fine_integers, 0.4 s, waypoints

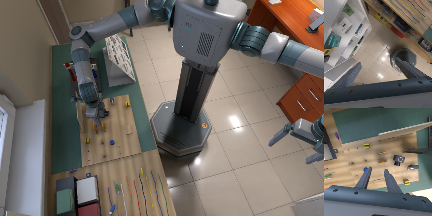R 580 -314 924, -1 0 -100, -91 -40 1, 47. L 433 533 1218, 0 0 -100, 0 -100 0, 128. Base. Camera 930 214 1928, -49 -23 -84, -48 87 5
58002,-31423,92443,26269,-17098,-95,4717,43319,53270,121771,31413,5,-42,12800,0,0,0

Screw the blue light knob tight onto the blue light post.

61771,-23630,84831,28772,-12559,46,4717,43309,53329,121743,31414,4,-42,12800,14,13,2
